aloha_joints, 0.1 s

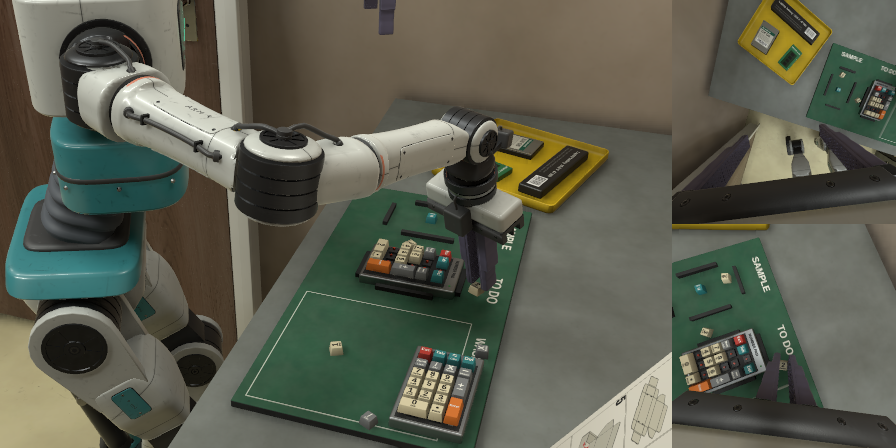R joints 88 55 -97 91 -92 66 2, 549 -284 859, 22 15 -97, 57 -82 0, 15. L joints 115 35 -92 86 -70 104 -127, 480 180 1100, 0 0 -100, 0 -100 0, 128. Torso joints 342. Base. Camera 182 -1251 1580, 13 84 -53, 99 -15 1
[2.010, 0.605, -1.600, 1.497, -1.221, 1.814, -2.212, 1.00, 1.530, 0.959, -1.695, 1.597, -1.608, 1.149, 0.033, 0.11, 0.342, 0.000, 0.000, 0.000]

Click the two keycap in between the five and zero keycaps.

[2.010, 0.605, -1.600, 1.496, -1.221, 1.813, -2.212, 1.00, 1.568, 0.962, -1.704, 1.762, -1.719, 1.203, 0.485, 0.06, 0.342, 0.000, 0.000, 0.000]
